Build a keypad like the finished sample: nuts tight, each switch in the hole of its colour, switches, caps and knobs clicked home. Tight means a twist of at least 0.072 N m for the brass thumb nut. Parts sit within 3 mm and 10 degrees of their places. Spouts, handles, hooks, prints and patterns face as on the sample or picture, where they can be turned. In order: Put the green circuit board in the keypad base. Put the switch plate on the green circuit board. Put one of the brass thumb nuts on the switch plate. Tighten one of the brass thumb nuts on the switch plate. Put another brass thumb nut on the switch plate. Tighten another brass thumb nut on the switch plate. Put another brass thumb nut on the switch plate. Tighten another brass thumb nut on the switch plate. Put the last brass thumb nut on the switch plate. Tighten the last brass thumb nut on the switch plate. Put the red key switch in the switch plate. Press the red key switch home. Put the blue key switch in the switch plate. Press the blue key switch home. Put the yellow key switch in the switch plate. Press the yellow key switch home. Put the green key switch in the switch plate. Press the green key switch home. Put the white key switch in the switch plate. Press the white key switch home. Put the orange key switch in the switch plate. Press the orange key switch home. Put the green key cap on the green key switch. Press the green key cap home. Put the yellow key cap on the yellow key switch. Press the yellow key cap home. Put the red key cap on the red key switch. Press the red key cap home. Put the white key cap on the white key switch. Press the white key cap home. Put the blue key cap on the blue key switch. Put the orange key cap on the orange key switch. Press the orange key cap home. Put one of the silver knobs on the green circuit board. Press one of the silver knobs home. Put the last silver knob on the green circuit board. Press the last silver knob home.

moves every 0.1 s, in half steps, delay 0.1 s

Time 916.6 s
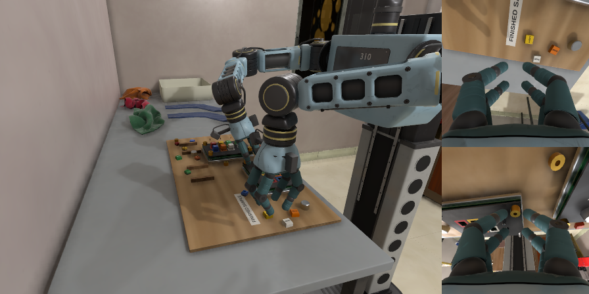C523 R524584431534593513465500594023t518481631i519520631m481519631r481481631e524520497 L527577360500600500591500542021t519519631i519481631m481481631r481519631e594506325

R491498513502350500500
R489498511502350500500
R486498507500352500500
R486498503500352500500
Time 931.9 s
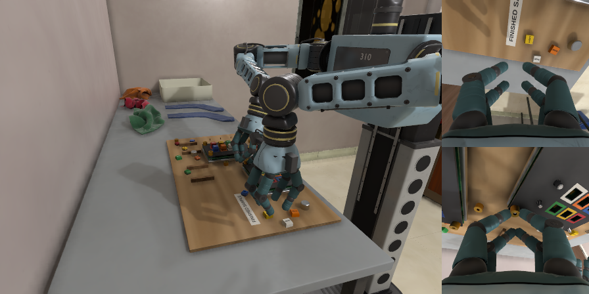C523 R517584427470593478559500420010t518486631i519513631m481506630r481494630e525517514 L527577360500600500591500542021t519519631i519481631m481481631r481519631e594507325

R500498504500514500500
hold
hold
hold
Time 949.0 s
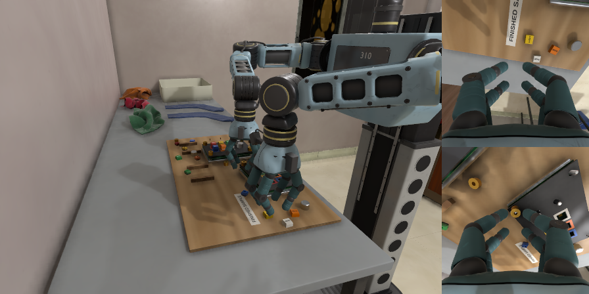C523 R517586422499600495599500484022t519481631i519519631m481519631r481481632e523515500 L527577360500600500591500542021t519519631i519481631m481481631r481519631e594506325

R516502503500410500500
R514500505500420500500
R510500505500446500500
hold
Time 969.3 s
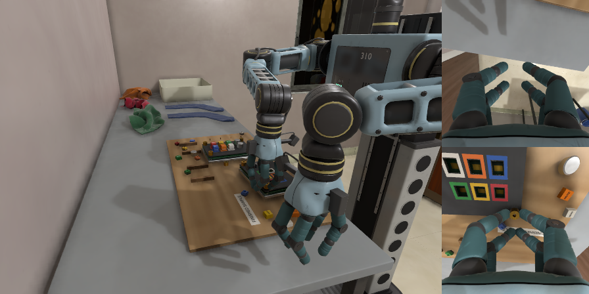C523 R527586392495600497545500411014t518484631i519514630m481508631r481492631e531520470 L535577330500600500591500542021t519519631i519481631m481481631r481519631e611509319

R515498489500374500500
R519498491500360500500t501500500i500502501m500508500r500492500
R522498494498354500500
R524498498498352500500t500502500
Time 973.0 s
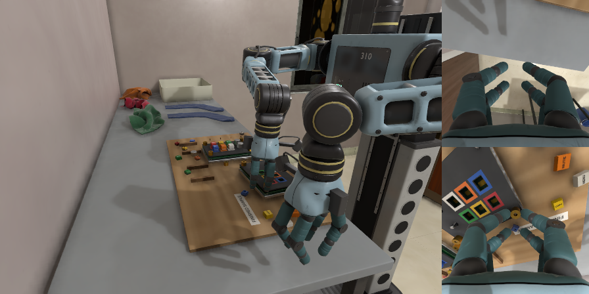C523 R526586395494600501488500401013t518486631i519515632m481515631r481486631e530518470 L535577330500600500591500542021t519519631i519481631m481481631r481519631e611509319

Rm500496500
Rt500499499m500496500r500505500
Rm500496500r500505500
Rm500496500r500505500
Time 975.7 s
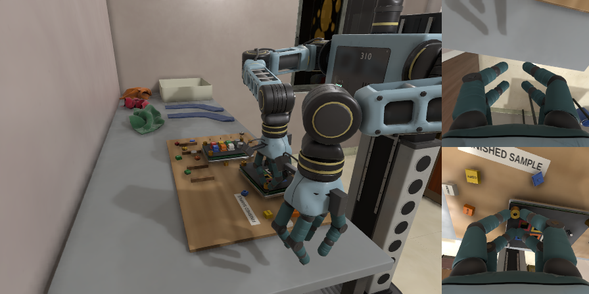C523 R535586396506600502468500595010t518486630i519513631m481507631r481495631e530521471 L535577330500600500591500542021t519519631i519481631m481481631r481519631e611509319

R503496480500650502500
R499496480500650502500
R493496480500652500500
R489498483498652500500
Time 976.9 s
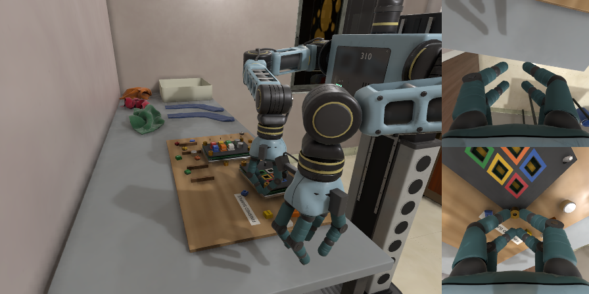C523 R528586390496600495578500437010t518486630i519513631m481507631r481495631e531520469 L535577330500600500591500542021t519519631i519481631m481481631r481519631e611509319

R491496517500618502500
R495496514500580500500
hold
hold
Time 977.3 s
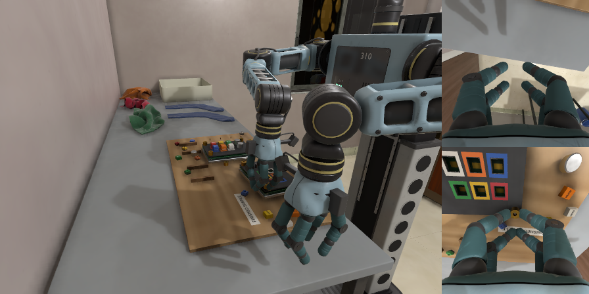C523 R526586392494600498535500406010t518486630i519513631m481507631r481495631e530520470 L535577330500600500591500542021t519519631i519481631m481481631r481519631e611509319

hold
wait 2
R502498502500498500500t500504499i500494498m500494497r500506497
R502498502500490500500t500499500i500499500m500499500r500499500
R506496498500458500500t500498500i500502500m500502500r500498500
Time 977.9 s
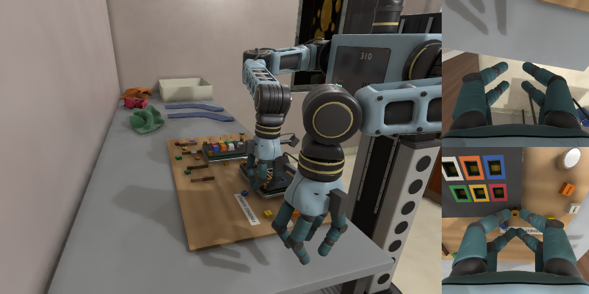C523 R526586392494600498534500406011t518486630i519513631m481507631r481495631e530520470 L535577330500600500591500542021t519519631i519481631m481481631r481519631e611509319

R507496491500422500500t500496500i500504500m500504500r500496500
R511496489500386500500t500494500i500505500m500510500r500489500
R515498489500366500500i500505499m500510500r500489500
R521498490500356500500t500499501i500502500r500491500
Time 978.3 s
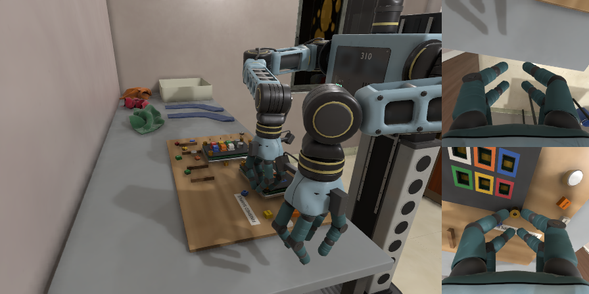C523 R527586391496600496572500430021t518481630i519518631m481513631r481488631e531520469 L535577330500600500591500542021t519519631i519481631m481481631r481519631e611509319

R524500494500352500500
R526498498498350498500
R524498504498350498500
R523498508500350500500
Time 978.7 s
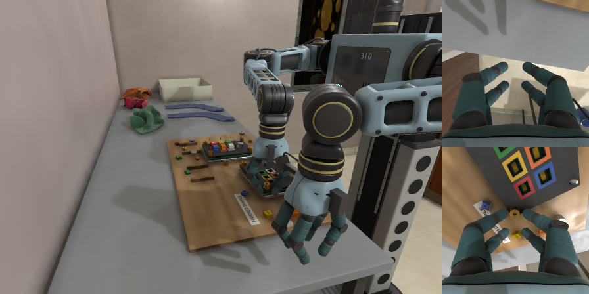C523 R531586389501600494600500507022t518481631i519519631m481519631r481482631e531521469 L535577330500600500591500542021t519519631i519481631m481481631r481519631e611509319

R521498514500350500500
R517498517500350500500
R516498521500350500500
R510500523500352500500
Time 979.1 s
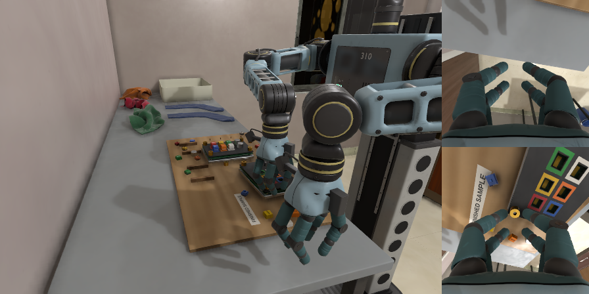C523 R534586391505600497560500580022t518481631i519519631m481519631r481481631e531521469 L535577330500600500591500542021t519519631i519481631m481481631r481519631e611509319

R506500526500352500500
R500498526500350498500
R498498526500350498500
R492498523500350498500
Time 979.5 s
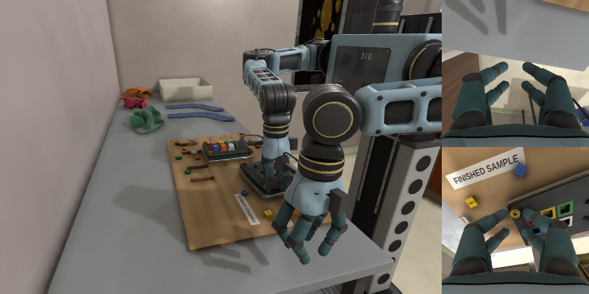C523 R535586395506600502479500598022t518481631i519519631m481519631r481481631e530520471 L535577330500600500591500542021t519519631i519481631m481481631r481519631e611509319

R488500521500350500500
R483498517500350500500
R481498515500350500500
R479498510500350500500
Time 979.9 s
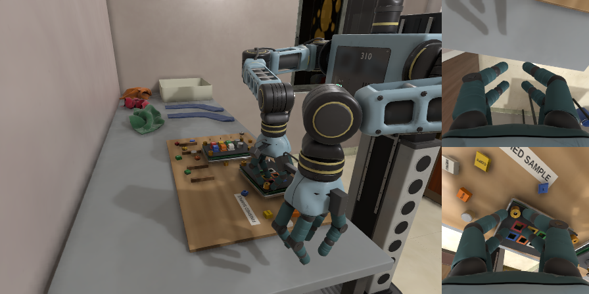C523 R533586398503600506412500548022t518481631i519519631m481519631r481481631e530519471 L535577330500600500591500542021t519519631i519481631m481481631r481519631e611509319

R478500504500350500500
R478500498500352500500
R479498493500352500500
R483498489500350498500
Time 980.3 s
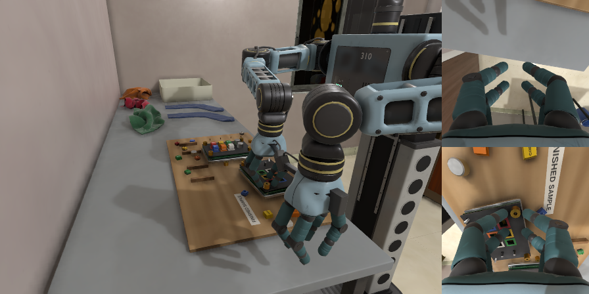C523 R529586398497600506406500465022t518481631i519519631m481519631r481481631e530519471 L535577330500600500591500542021t519519631i519481631m481481631r481519631e611509319

R485500487500352498500
R491500487500364500500
R493500486500384500500
R497498492500422500500
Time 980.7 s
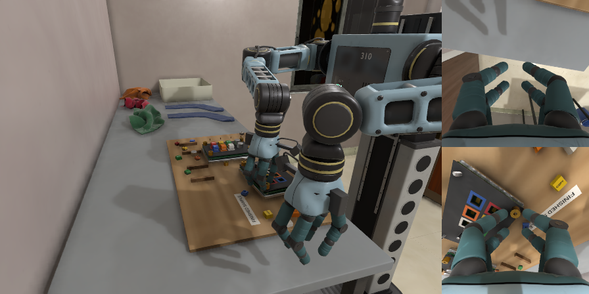C523 R526586396495600502461500408022t518481631i519519631m481519631r481481631e530518470 L535577330500600500591500542021t519519631i519481631m481481631r481519631e611509319

R500500496
hold
hold
R502498502
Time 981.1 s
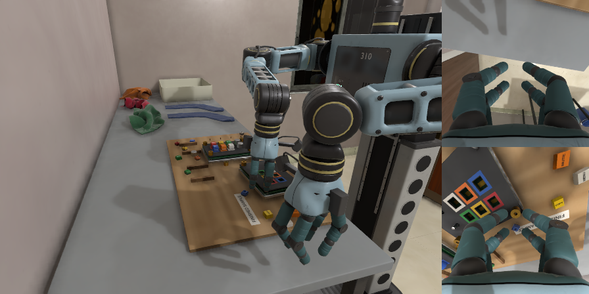C523 R526586395494600501486500401022t518481631i519519631m481519631r481481631e530518470 L535577330500600500591500542021t519519631i519481631m481481631r481519631e611509319

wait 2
Rt500506500i500495500m500496500r500505500
hold
Rt500506500i500495500m500496500r500505500
Rt500501500i500495500m500496500r500505500
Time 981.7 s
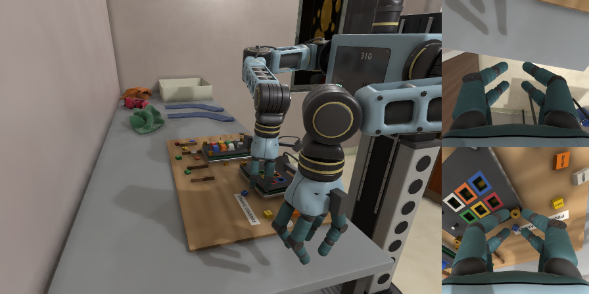C523 R526586395494600501485500401014t518485632i519515631m481516631r481485631e530518470 L535577330500600500591500542021t519519631i519481631m481481631r481519631e611509319

Ri500500499m500496500r500505500
Ri500500499m500496500r500505500
Rm500496500r500505500
Rm500496500r500505500
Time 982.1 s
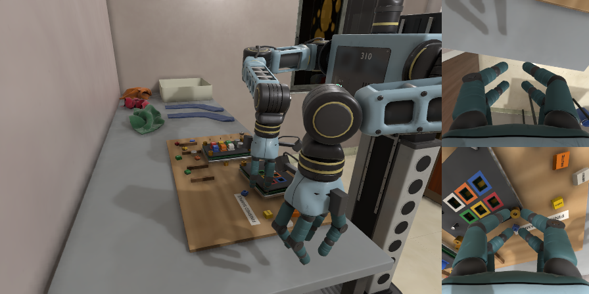C523 R526586395494600501485500401014t518485632i519516631m481512631r481490631e530518470 L535577330500600500591500542021t519519631i519481631m481481631r481519631e611509319

Rm500496500r500505500
Rm500496500
Rm500495500
Rt500504498i500496499m500497498r500504498
Rt500507497i500491497m500492496r500509495
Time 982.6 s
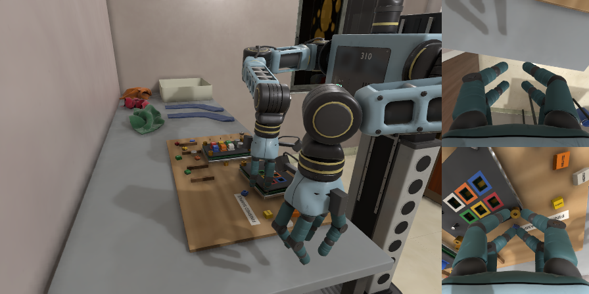C523 R526586395494600501485500401013t518486631i519515631m481508631r481495631e530518470 L535577330500600500591500542021t519519631i519481631m481481631r481519631e611509319

Rt500510496i500487495m500488493r500514493
Rm500488494
Rr500512494
R502498504498508500500
R503498510498540500500
R505498514500578500500
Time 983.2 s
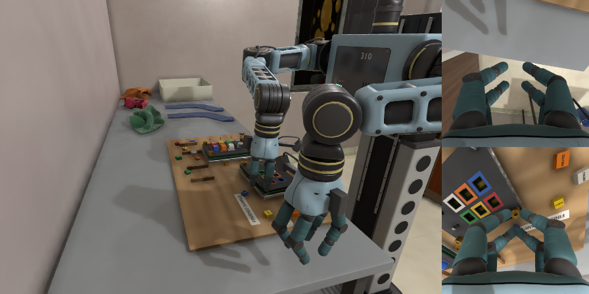C523 R526586395494600501479500402011t518487631i519514631m481507630r481496631e530518471 L535577330500600500591500542021t519519631i519481631m481481631r481519631e611509319

R509498519500614500500
R513498519500634500500
R517498519500646500500
R521498514500648500500
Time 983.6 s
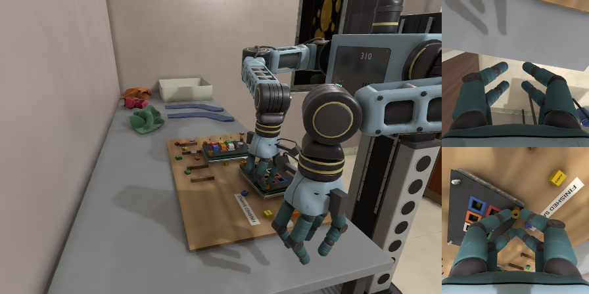C523 R528586398496600504421500438011t518487631i519514631m481507630r481496631e530519471 L535577330500600500591500542021t519519631i519481631m481481631r481519631e611509319

R523498510500650500500
R525498506500650500500
R524498500500650500500
R524498496500650500500
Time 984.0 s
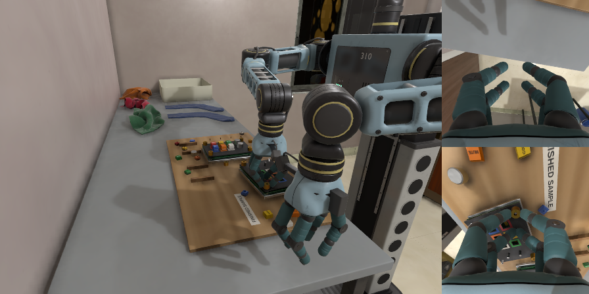C523 R532586399501600506402500519011t518487631i519514631m481507630r481496631e529520472 L535577330500600500591500542021t519519631i519481631m481481631r481519631e611509319

R522498492500650500500
R519498489500650500500
R515498485500650500500
R511498481500650500500
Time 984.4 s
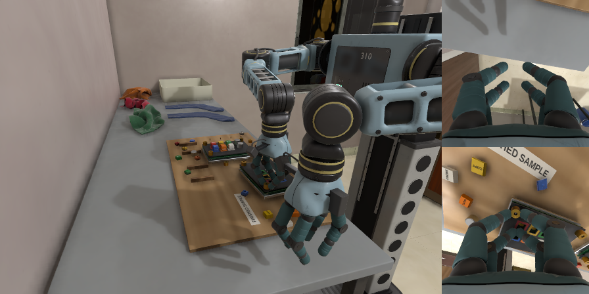C523 R535586396505600503450500587011t518487631i519514631m481507630r481496631e530521471 L535577330500600500591500542021t519519631i519481631m481481631r481519631e611509319

R507498479500650500500
R503498480500650500500
R497498480500650500500
R493498482500650500500
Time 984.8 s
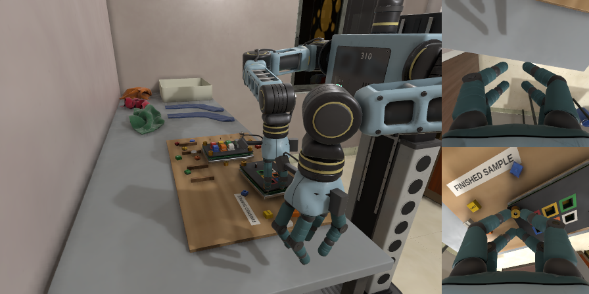C523 R535586392506600498533500594011t518487631i519514631m481507630r481496631e530521470 L535577330500600500591500542021t519519631i519481631m481481631r481519631e611509319

R487498485500650500500
R485498487500650502500
R481498491500650502500
R480498495500650502500
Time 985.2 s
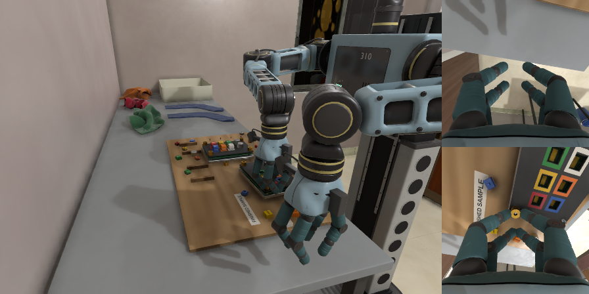C523 R532586390502600495593500537011t518487631i519514631m481507630r481496631e531521469 L535577330500600500591500542021t519519631i519481631m481481631r481519631e611509319

R478498502500650500500
R478498506500650500500
R481498511500650500500
R483498515500648502500
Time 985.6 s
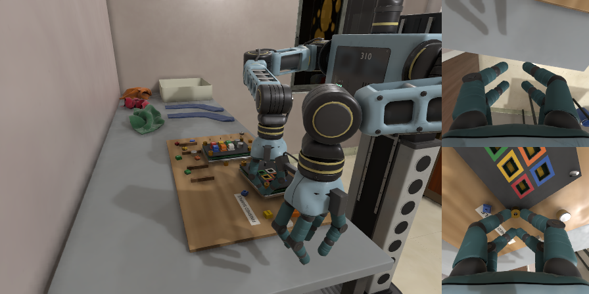C523 R528586390497600495589500454011t518487631i519514631m481507630r481496631e531521469 L535577330500600500591500542021t519519631i519481631m481481631r481519631e611509319

R487498517500636502500
R491498517500616502500
R497498512498578500500
hold
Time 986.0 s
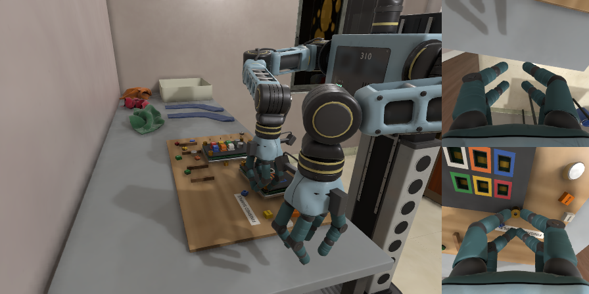C523 R526586392494600498540500408011t518487631i519514631m481507630r481496631e530520470 L535577330500600500591500542021t519519631i519481631m481481631r481519631e611509319

hold
R502498502500504500500
hold
hold
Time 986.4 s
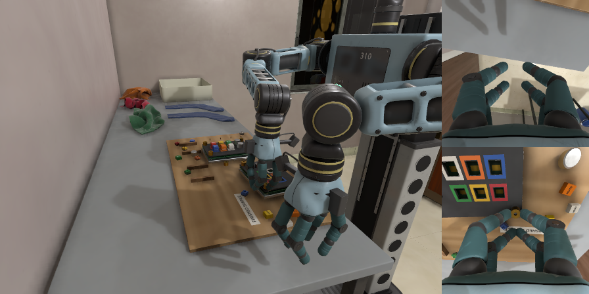C523 R526586393494600498533500406011t518487631i519514631m481507630r481496631e530520470 L535577330500600500591500542021t519519631i519481631m481481631r481519631e611509319

R502498502500498500500t500504499i500493498m500494498r500506498
R502498502500492500500t500501500i500501500m500499500r500499500
R504496496500460500500t500498500i500502500m500502500r500498500
R507496491500424500500t500496500i500504500m500504500r500496500
R511498487500388500500t500493500i500506500m500510500r500489500
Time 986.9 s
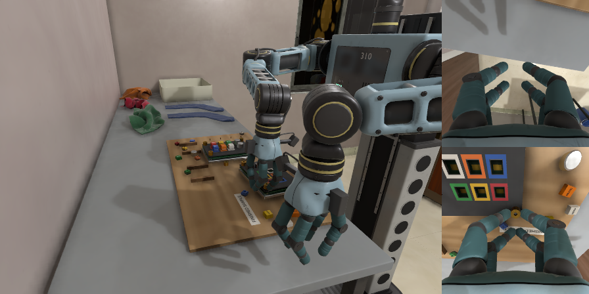C523 R526586392494600497544500410015t518485631i519516631m481508631r481493631e531520470 L535577330500600500591500542021t519519631i519481631m481481631r481519631e611509319

R515498489500368500500i500504500r500488500
R519498491500360500500t500499500i500501500m500507500
R522498494500356500500m500504500
R524498498500354500500
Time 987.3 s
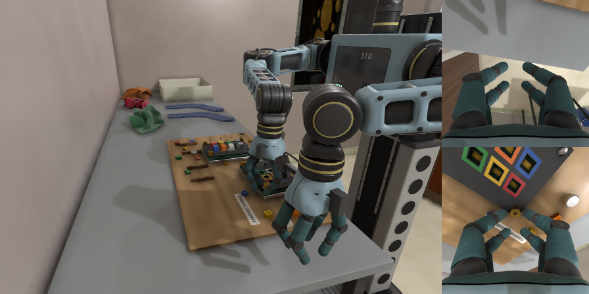C523 R529586390498600495593500463024t518480631i519520631m481517631r481482631e531520469 L535577330500600500591500542021t519519631i519481631m481481631r481519631e611509319

R524500504500352500500
R525500508500354498500
R523500512500354498500
R519498517500354498500
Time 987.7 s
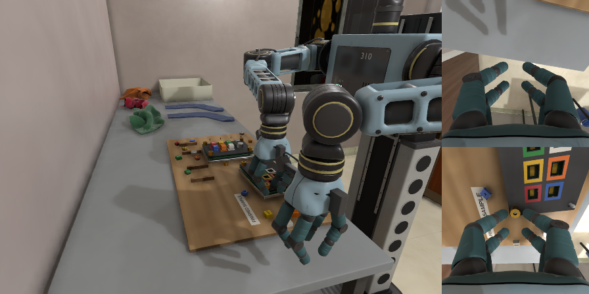C523 R533586390503600495590500544022t518481631i519519631m481519631r481481631e531521469 L535577330500600500591500542021t519519631i519481631m481481631r481519631e611509319

R516498521498354500500
R512498523498354500500
R508498525500354500500
R502498524500352500500
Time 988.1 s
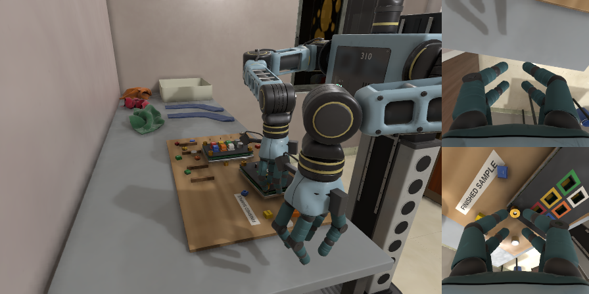C523 R535586393506600498527500596022t518481631i519519631m481519631r481481631e530521470 L535577330500600500591500542021t519519631i519481631m481481631r481519631e611509319

R498498524500352500500
R494500523500352500500
R489500521500354500500
R485500519500354500500
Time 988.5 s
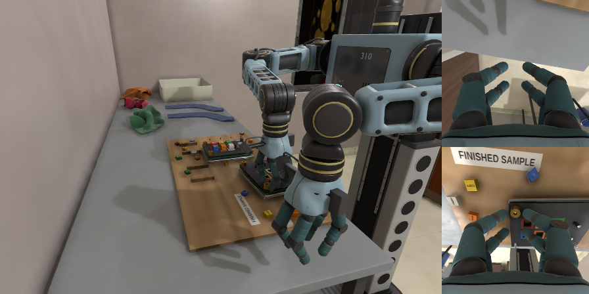C523 R535586397505600503446500584022t518481631i519519631m481519631r481481631e530520471 L535577330500600500591500542021t519519631i519481631m481481631r481519631e611509319

R481498515500354500500
R479498512500354500500
R478498506500354500500
R478500502500354500500
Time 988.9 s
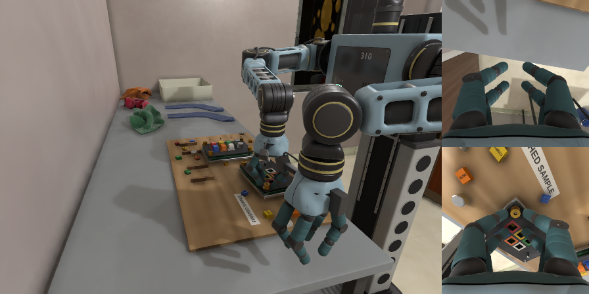C523 R531586399501600506401500516022t518481631i519519631m481519631r481481631e529519472 L535577330500600500591500542021t519519631i519481631m481481631r481519631e611509319

R480500495500356500500
R483500493500366500500
R487500493500386500500
R494500494500424500500
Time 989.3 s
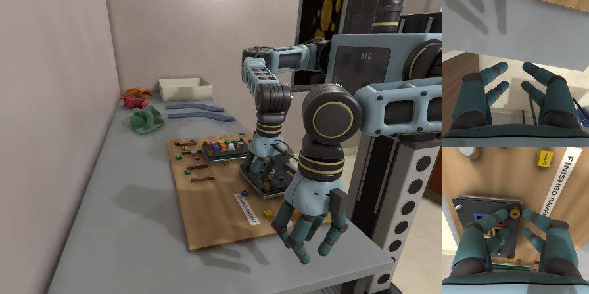C523 R528586398496600505420500441022t518481631i519519631m481519631r481481631e530519471 L535577330500600500591500542021t519519631i519481631m481481631r481519631e611509319

R498500498500460500500
hold
hold
hold
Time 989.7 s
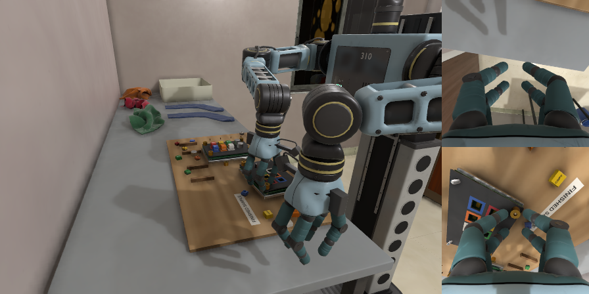C523 R527586397495600504437500422022t518481631i519519631m481519631r481481631e530519471 L535577330500600500591500542021t519519631i519481631m481481631r481519631e611509319

hold
Rt500505500i500496500m500495500r500505500
hold
Rt500505500i500496500m500495500r500505500
Rt500505500i500496500m500495500r500505500
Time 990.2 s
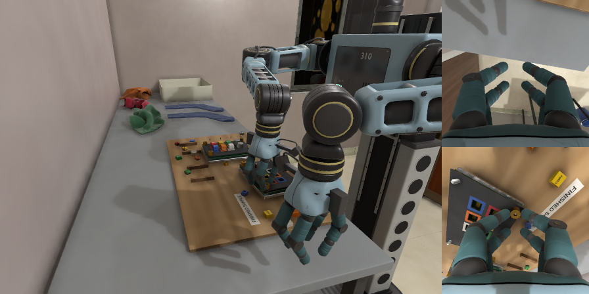C523 R527586397495600504437500422014t518486631i519516631m481515631r481485631e530519471 L535577330500600500591500542021t519519631i519481631m481481631r481519631e611509319

Rt501500500i500496500m500495500r500505500
R500498502i500501500m500495500r500505500
Rm500495500r500505500
Ri500501500m500495500r500505500
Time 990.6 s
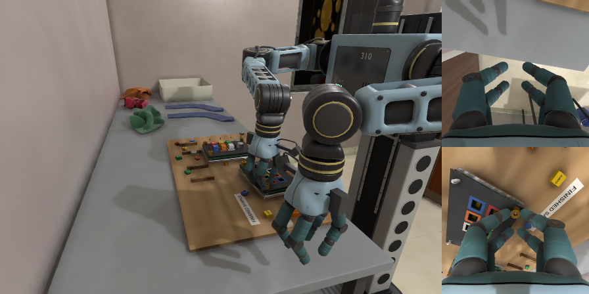C523 R527586397495600504437500422014t519485631i519516631m481509631r481491631e530519471 L535577330500600500591500542021t519519631i519481631m481481631r481519631e611509319

Rm500495500r500505500
Rt500510496i500486495m500488494r500513494
Rt499519491i500472486m500475484r500525484
Rt499526485i500464476m500466473r500534473
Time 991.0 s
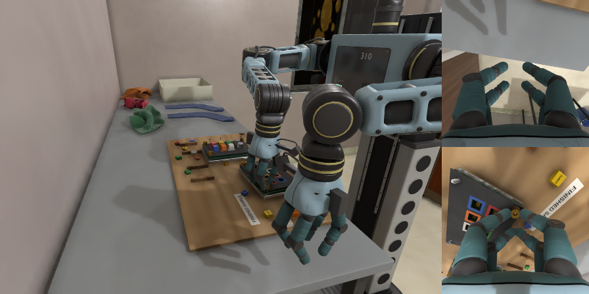C523 R527586397495600504437500422009t519487630i519513630m481505630r481495631e530519471 L535577330500600500591500542021t519519631i519481631m481481631r481519631e611509319

Rt500524486i500466477m500468475r500532474
R502498502500502500500t500524487i500465477m500468475r500533475
R504498506500522500500r500532475
R507498510500556500500
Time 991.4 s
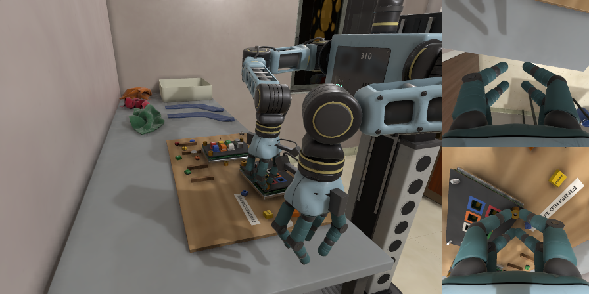C523 R527586397495600504435500424008t518488630i519512630m481505630r481495630e530519471 L535577330500600500591500542021t519519631i519481631m481481631r481519631e611509319

R513498511500592500500
R517498513500620500500
R521498511500636500500
R523498506500642500500
